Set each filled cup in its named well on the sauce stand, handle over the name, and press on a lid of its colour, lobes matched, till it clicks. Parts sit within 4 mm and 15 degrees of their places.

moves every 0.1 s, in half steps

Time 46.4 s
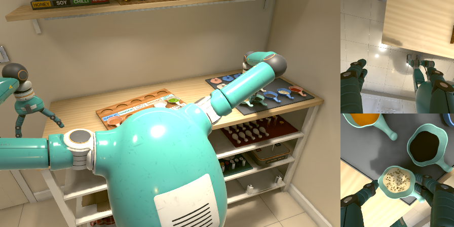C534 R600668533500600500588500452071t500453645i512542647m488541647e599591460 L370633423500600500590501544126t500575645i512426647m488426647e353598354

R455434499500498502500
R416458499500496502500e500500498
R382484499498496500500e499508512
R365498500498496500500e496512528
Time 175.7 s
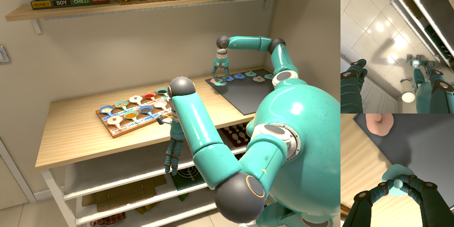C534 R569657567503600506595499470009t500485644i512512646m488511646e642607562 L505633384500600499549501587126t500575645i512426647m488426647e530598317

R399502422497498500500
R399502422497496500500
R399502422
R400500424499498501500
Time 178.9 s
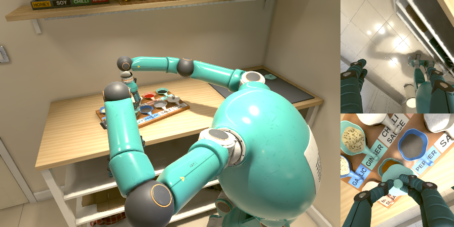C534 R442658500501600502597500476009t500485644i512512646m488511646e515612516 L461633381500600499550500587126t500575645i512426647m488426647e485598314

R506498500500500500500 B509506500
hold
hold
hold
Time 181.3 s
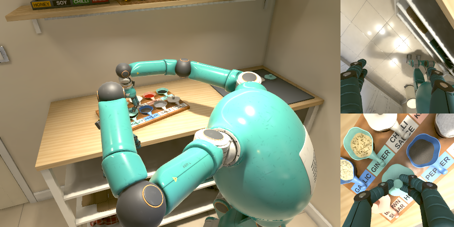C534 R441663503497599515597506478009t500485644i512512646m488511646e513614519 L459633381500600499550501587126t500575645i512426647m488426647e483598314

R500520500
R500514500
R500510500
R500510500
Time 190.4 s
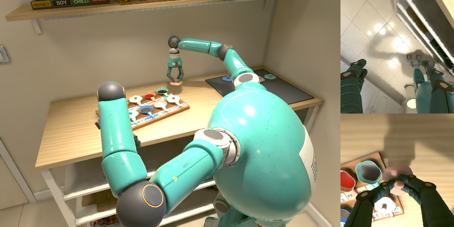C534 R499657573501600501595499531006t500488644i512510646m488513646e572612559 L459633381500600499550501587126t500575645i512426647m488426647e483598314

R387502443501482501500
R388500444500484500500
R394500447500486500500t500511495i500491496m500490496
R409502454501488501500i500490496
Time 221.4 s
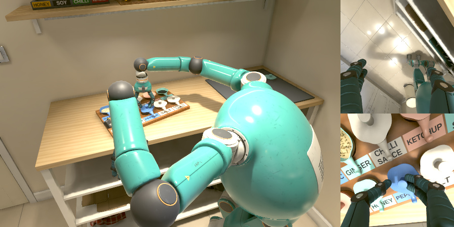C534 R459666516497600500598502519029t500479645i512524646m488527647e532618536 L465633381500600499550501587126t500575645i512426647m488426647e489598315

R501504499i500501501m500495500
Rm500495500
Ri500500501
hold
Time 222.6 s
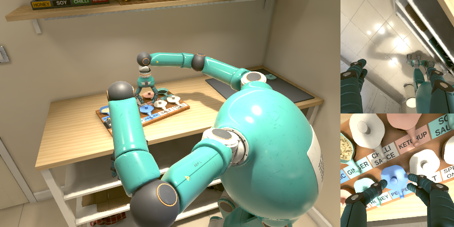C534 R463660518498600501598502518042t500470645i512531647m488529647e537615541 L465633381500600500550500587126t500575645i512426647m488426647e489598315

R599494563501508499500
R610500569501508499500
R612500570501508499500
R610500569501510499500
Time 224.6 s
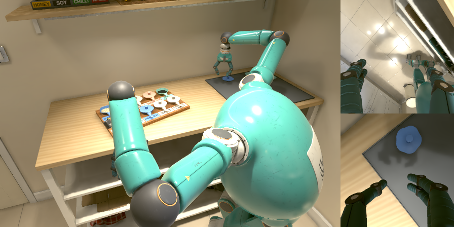C534 R584658596502599511597500478043t500469645i512530647m488529647e636590538 L465633381500600500550500587126t500575645i512426647m488426647e489598315

R609500570504510499500e516502488
R609500570504510499500e507504496
R609500570504510499500e500506503
R610498571504510499500e494510511
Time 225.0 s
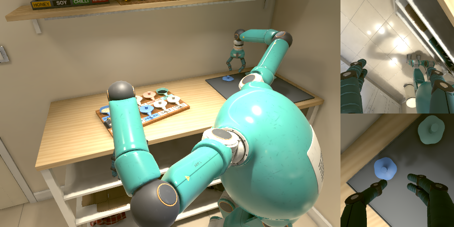C534 R608658612504599513595500470043t500469645i512530647m488529647e639591537 L465633381500600500550500587126t500575645i512426647m488426647e489598315

R609500570504510499500e487518521
R605500569504508499500
R602502566503508497500
R587514558503506497500
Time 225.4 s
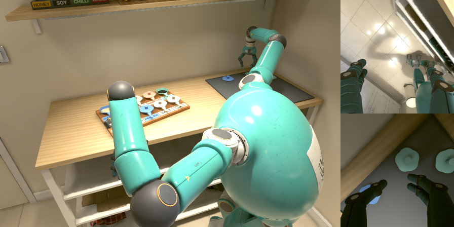C534 R631658626505599514593500464043t500469645i512530647m488529647e633596543 L465633381500600500550500587126t500575645i512426647m488426647e489598315

R566528545504504499500
R540532528504504499500
R518528513
R504518504
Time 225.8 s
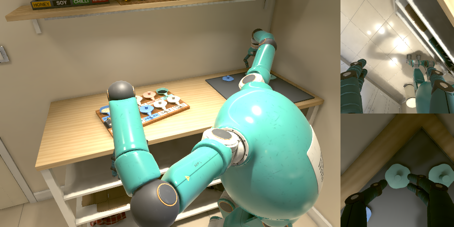C534 R641664632506599515592500462043t500469645i512530647m488529647e627602549 L465633381500600499550501587126t500575645i512426647m488426647e489598315

R501506501
hold
hold
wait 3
R500498500
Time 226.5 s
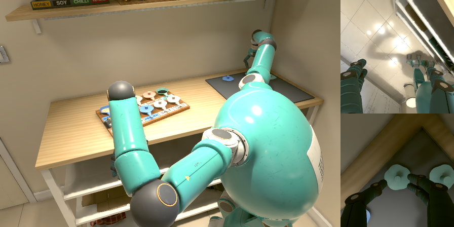C534 R641665633507599515592500461043t500469645i512530647m488529647e627603550 L465633381500600499550501587126t500575645i512426647m488426647e489598315

hold
hold
hold
R499510499t500505500i500495500m500495500
R499522499499502501500
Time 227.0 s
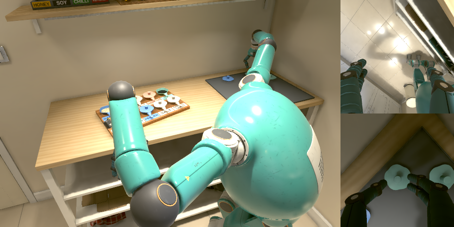C534 R641666633507599515592500461041t500470645i512529647m488529647e627602549 L465633381500600499550501587126t500575645i512426647m488426647e489598315

R500530500i500495500m500495500
R500534500t500505500i500495500m500495500
R500530500t500504500i500495500m500495500
R500522500t500504500i500495500m500495500
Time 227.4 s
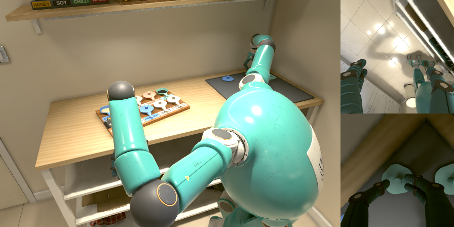C534 R641672632506599514592500461029t500476645i512523647m488522647e626604550 L465633381500600499550501587126t500575645i512426647m488426647e489598315

R500510500t500504500i500495500m500495500
Rt500504500i500495500m500495500
Rt500504500i500495500m500495500
R500500500t500504500i500495500m500495500
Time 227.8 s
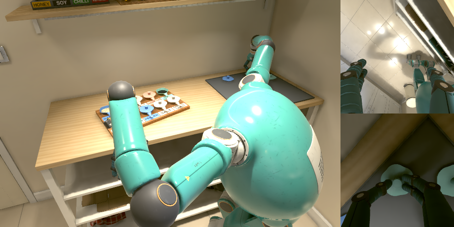C534 R641674632506599514592500461019t500481645i512517647m488517647e626604551 L465633381500600499550501587126t500575645i512426647m488426647e489598315

Rt500504500i500495500m500495500
Rt500504500i500495500m500495500
Rt500499500i500495500m500499500
Rt500502499i500498499m500497499
Rt500508497i500495498m500493497
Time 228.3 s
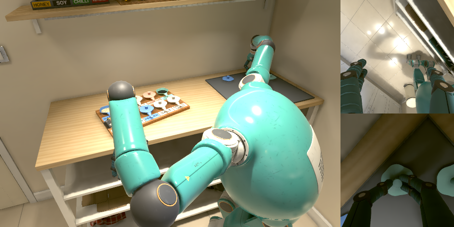C534 R641674632506599514592500461014t500482646i512512647m488514647e626604551 L465633381500600499550501587126t500575645i512426647m488426647e489598315

Rt500515494i500492496m500490496
R500498500t500516493i500490495m500489495
R500480500t500515494i500489496m500488496
R499458499m500488495
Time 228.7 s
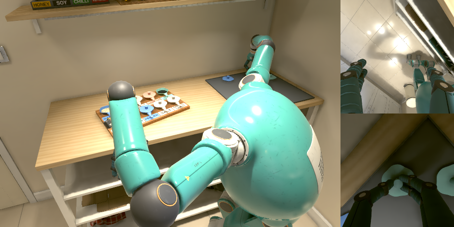C534 R641672632506599514592500461010t500485645i512512646m488512646e626604550 L465633381500600499550501587126t500575645i512426647m488426647e489598315

R489436494500498500500i500490496
R473424487499498501500
R438442473497498500500
R407468461497498500500e535470467
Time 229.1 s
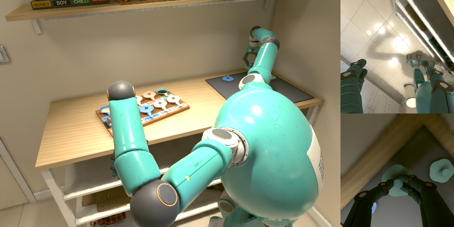C534 R634659629506599514592500462009t500485645i512512646m488512646e630598546 L465633381500600499550501587126t500575645i512426647m488426647e489598315

R386484454496496501500e529478472
R378494451e516486485
R375500448496496501500
R375502448494496503500
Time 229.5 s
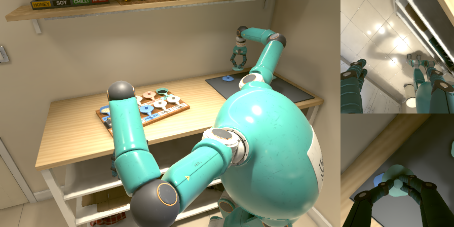C534 R609656619505599513593500464009t500485645i512511646m488512646e634594542 L465633381500600499550501587126t500575645i512426647m488426647e489598315

R374500449494496503500
R374502449496494501500
R377502449496494501500
R377500449494494503500
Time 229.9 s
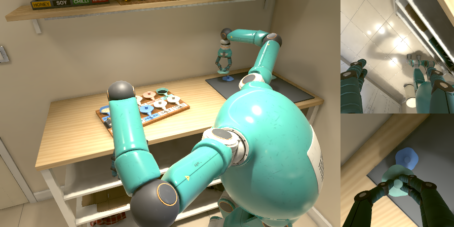C534 R581656608504599510595500468009t500485645i512511646m488512646e629595546 L465633381500600499550501587126t500575645i512426647m488426647e489598315

R377500449494496503500
R377502449496496501500
R377502449496494501500
R377500449496494501500
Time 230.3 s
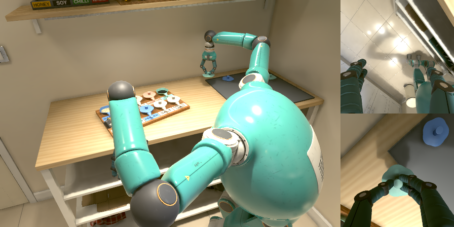C534 R554656597502600508596500471009t500485645i512511646m488512646e617601553 L465633381500600499550501587126t500575645i512426647m488426647e489598315

R377500449496494501500e413530534
R376500452496494501500e406524526
R375498451494494503500
R377500449496496501500
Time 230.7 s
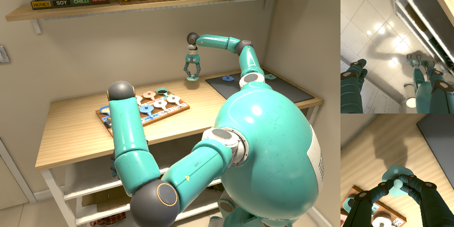C534 R527656586501600504597500475009t500485645i512511646m488512646e597607559 L465633381500600499550501587126t500575645i512426647m488426647e489598315

R377500449496496501500
R375500451497496503500
R378500451497496503500
R379502452499496501500
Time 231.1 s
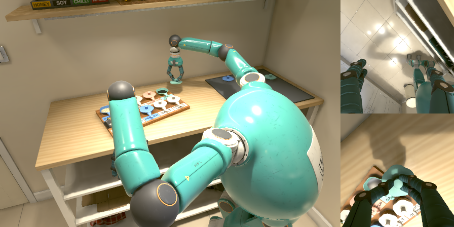C534 R500656575500600502598501478009t500485645i512511646m488512646e573611558 L465633381500600499550501587126t500575645i512426647m488426647e489598315

R396502458499496501500
R414502466
R441508476
R464514485
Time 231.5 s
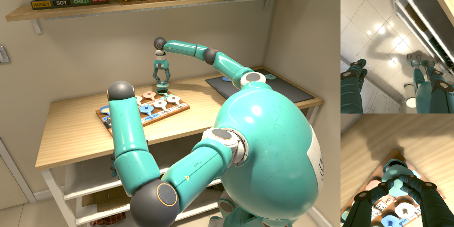C534 R482656567500600501598500480009t500485645i512511646m488512646e554613552 L465633381500600499550501587126t500575645i512426647m488426647e489598315

R483512494
hold
hold
hold
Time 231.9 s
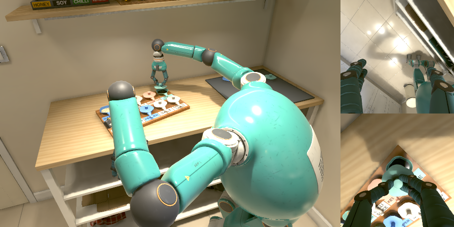C534 R479658566499600501598501480009t500485645i512511646m488512646e552613551 L465633381500600499550501587126t500575645i512426647m488426647e489598315

hold
R504508507504498501500
R507518513511498503500
R510524513514500503500
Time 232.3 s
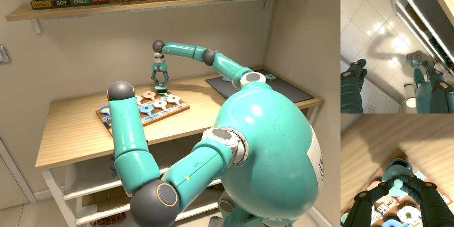C534 R480660568498600505598503481009t500485645i512511646m488512646e554614552 L465633381500600499550501587126t500575645i512426647m488426647e489598315

R508526511516500502500
R505526509511500503500
R503524503
R501518501
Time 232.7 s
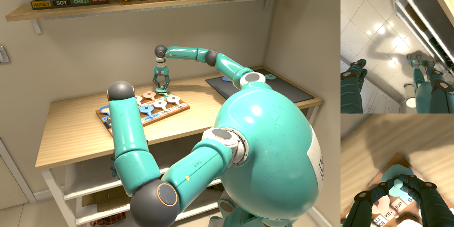C534 R481666569496599513598506481009t500485645i512511646m488512646e558616554 L465633381500600499550501587126t500575645i512426647m488426647e489598315

R500514500
R500512500
R500516500
R500518500
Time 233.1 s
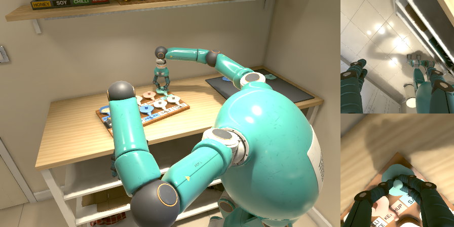C534 R481667569496599513598507481007t500486645i512509645m488511645e558617554 L465633381500600499550501587126t500575645i512426647m488426647e489598315

R500520503501500499500i500493497m500491497
R500522503i500496498
R500524503
R500524503
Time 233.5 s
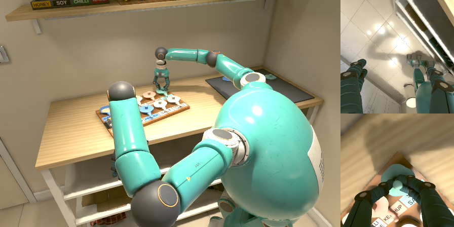C534 R481668569496599513598507481006t500486645i512508645m488511644e558617554 L465633381500600500550501587126t500575645i512426647m488426647e489598315

R500524503i500494497m500491498
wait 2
R500520503t500507498i500497499m500495500
R500516503t500500501i500500501m500499500
R500512503t500498500i500502500m500501500
R500508503t500497500i500503500m500503500
R501502501t500496500i500504500m500504501
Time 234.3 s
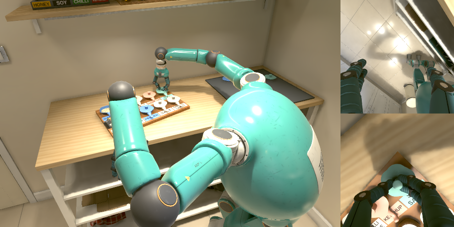C534 R481668569496599513598506481008t500485645i512509645m488511643e558617554 L465633381500600499550501587126t500575645i512426647m488426647e489598315

R500496500t500494501i500509501m500507502
Rt500494501i500511501m500510503
Ri500508501m500511503
Rt500498500
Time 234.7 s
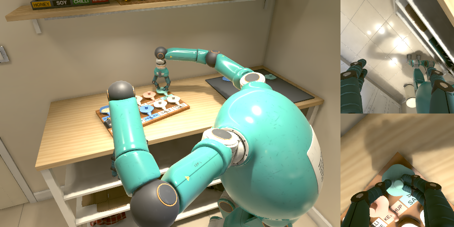C534 R481667569496599513598506481023t500479645i512519646m488518645e558617554 L465633381500600499550501587126t500575645i512426647m488426647e489598315

Rm500507502
Rm500506502
R501492501t500492500i500509501m500516502
R501474501m500518501
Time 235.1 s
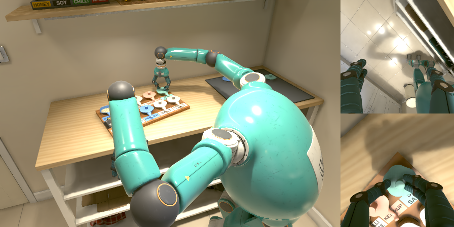C534 R481667569497599513598506481029t500477645i512521646m488525647e558617554 L465633381500600499550501587126t500575645i512426647m488426647e489598315

R515460505m500512500
R541456511i500504500m500499499
R572466520499502499500m500494500e567476521
R600484526m500494500e597478526
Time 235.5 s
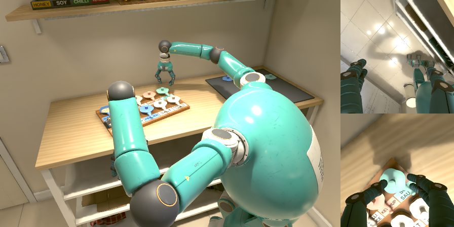C534 R489658572497599513598506480043t500470645i512529647m488533647e566612557 L465633381500600499550500587126t500575645i512426647m488426647e489598315

R617498529499502499500
R624502531499504499500
R625500532499504499500
R624500531499504499500
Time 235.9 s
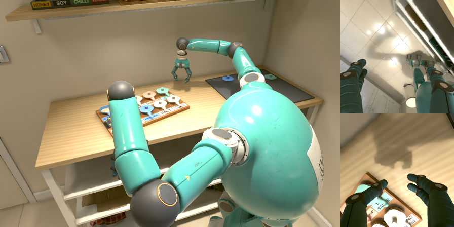C534 R516658579498599513597505478042t500470645i512529647m488530647e591608560 L465633381500600500550500587126t500575645i512426647m488426647e489598315

R622500532499504499500
R622500532499504499500
R622500532499504499500
R625500532500504497500
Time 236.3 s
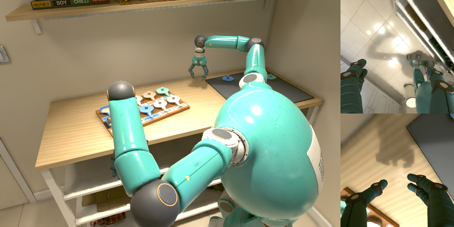C534 R543658586499599512597505475042t500470645i512529647m488530647e615602554 L465633381500600500550500587126t500575645i512426647m488426647e489598315

R622500532500504497500
R622500532499504499500
R622500532500504500500e569472448
R622500532500506500500e559480452
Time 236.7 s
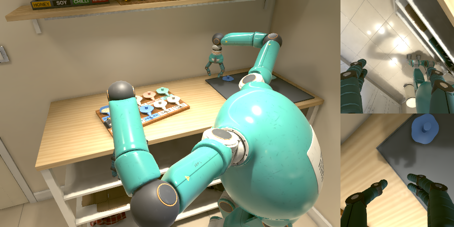C534 R570658593500599512596503473042t500470645i512529647m488530647e632594543 L465633381500600499550500587126t500575645i512426647m488426647e489598315

R622500532499506499500e550482454
R624498534500504497500e542484457
R624500534500504497500e536490463
R622500532501504499500
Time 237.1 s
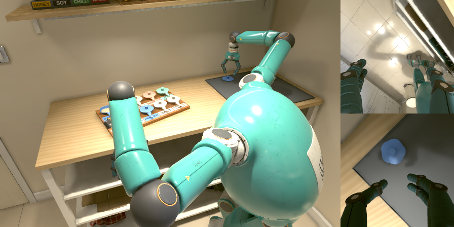C534 R597658600502599511595502469042t500470645i512529647m488530647e642591534 L465633381500600499550501587126t500575645i512426647m488426647e489598315

R622500532501504499500
R624500534500504497500
R622500532500504497500
R622500532500504500500e510514496
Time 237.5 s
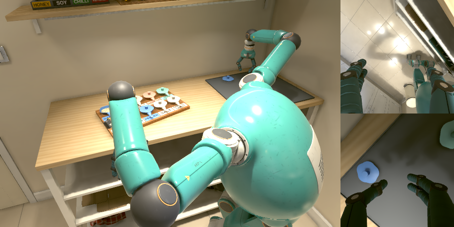C534 R621658606503599511594501466042t500470645i512529647m488530647e646591529 L465633381500600499550501587126t500575645i512426647m488426647e489598315

R624500534501504499500e506520506
R624502534500504497500e497522514
R618502531500504497500
R608504529
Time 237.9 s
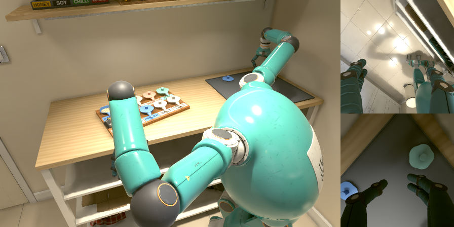C534 R651658614504599510593500463042t500470645i512529647m488530647e646596533 L465633381500600500550500587126t500575645i512426647m488426647e489598315

R594506526501502499500
R570514518
R552522514
R541524511500502497500
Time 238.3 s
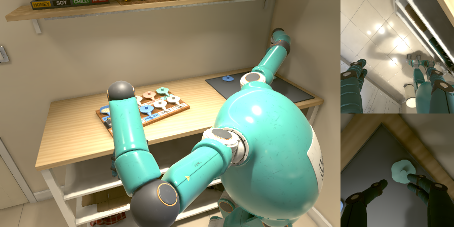C534 R667661618504599510593501462042t500470645i512529647m488530647e640604541 L465633381500600500550500587126t500575645i512426647m488426647e489598315

R524526508
R511526506
R507516502
hold
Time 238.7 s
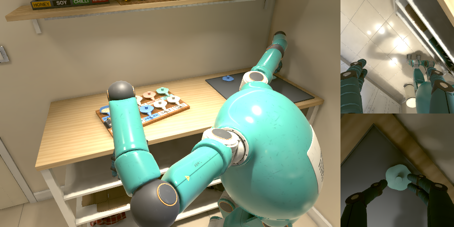C534 R670665619504599510592500462042t500470645i512529647m488530647e636609545 L465633381500600499550501587126t500575645i512426647m488426647e489598315

R500500500
hold
hold
R501502499t500501500i500499500m500499500
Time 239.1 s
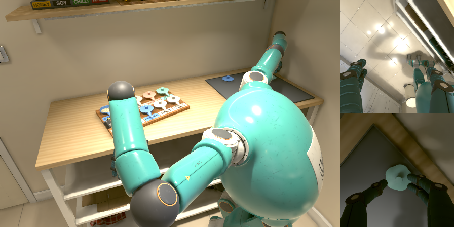C534 R670665619505599510592500462042t500470645i512529647m488530647e636609545 L465633381500600499550501587126t500575645i512426647m488426647e489598315

R501510496t500505500i500495500m500495500
R503518494
R501524496501502501500t500505500i500495500m500495500
R500528497t500505500i500495500m500495500
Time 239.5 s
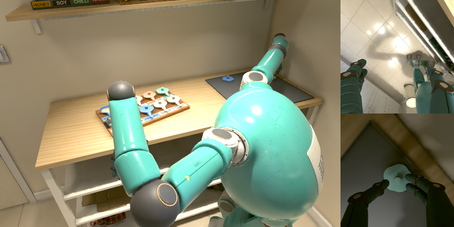C534 R671669619505599511592500461033t500475645i512525647m488525647e639609543 L465633381500600499550501587126t500575645i512426647m488426647e489598315

R500524497t500505500i500495500m500495500
R501518499t500505500i500495500m500495500
R500510500t500505500i500495500m500495500
Rt500505500i500495500m500495500
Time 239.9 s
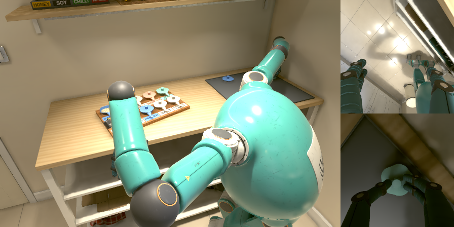C534 R671673618504599511592500461022t500480645i512520647m488520647e640610542 L465633381500600499550501587126t500575645i512426647m488426647e489598315

R500500500t500505500i500495500m500494500
Rt500505500i500495500m500494500
Rt500505500i500495500m500494500
Rt500499500i500494500m500494500
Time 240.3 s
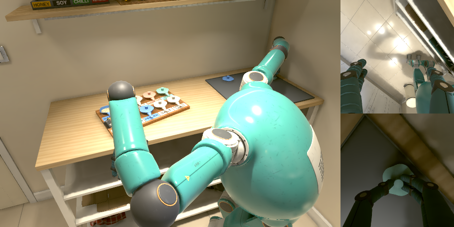C534 R671673618504599511592500461013t500485646i512515647m488515647e640610543 L465633381500600499550501587126t500575645i512426647m488426647e489598315

Rt500503499i500497499m500497499
Rt500509496i500494497m500493497
Rt500517493i500491496m500491496
Ri500491495m500490495
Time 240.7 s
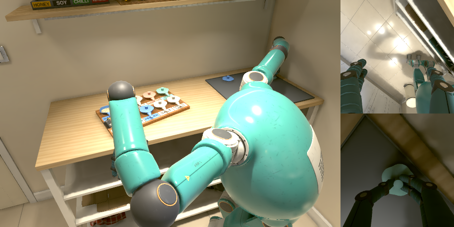C534 R671673618504599511592500461009t500487645i512512646m488512647e640610543 L465633381500600499550501587126t500575645i512426647m488426647e489598315

R500496500t500515494i500490496m500489496
R500482500i500490496m500488495
R500462500
R492436497501498499500t500512495
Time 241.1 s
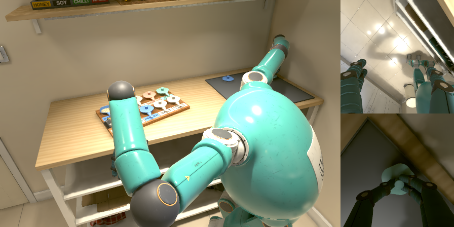C534 R671669618504599511592500461006t500489644i512512646m488513647e640608543 L465633381500600499550501587126t500575645i512426647m488426647e489598315

R480424494e513460482
R458440485500498500500
R435466479499496501500
R423476474497494500500
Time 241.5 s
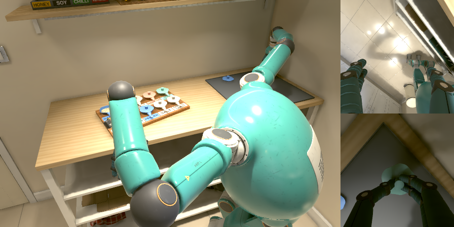C534 R662657615505599511593499463006t500489644i512512646m488513647e644598535 L465633381500600499550501587126t500575645i512426647m488426647e489598315

R403486468499494501500
R386496462499492501500e519472462
R378500459496492501500e512480472
R378502459496492501500e503484486
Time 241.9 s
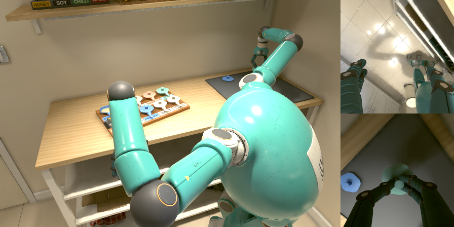C534 R639655608505599510595499468006t500489644i512512646m488513647e648591527 L465633381500600499550501587126t500575645i512426647m488426647e489598315

R378502459496490501500e497486494
R378502459496490501500e491490503
R378500459496490501500e486494511
R379500461496488501500e483500519
